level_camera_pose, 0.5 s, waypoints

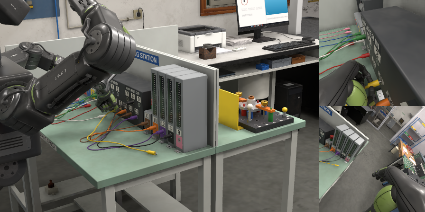R -151 270 1298, 0 100 0, 85 0 53, 96, tips 15 -12 123, 21 106 124, 4 106 125, -13 107 122, -28 104 102. L -206 677 1992, 49 86 13, 52 -17 -84, 0, tips 16 -36 106, 18 -59 108, 7 -45 63, -10 -42 56, -22 -41 51. Base. Camera 710, -1 31 95, 100 3 0
R462567575500600500585500553096t500500500i500500500m500500500r500500500l500500500 L449669748549586513552483416000t500500500i500500500m500500500r500500500l500500500 B500500500

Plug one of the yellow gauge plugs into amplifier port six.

L452668749546587519552492415000t504482489i504519487
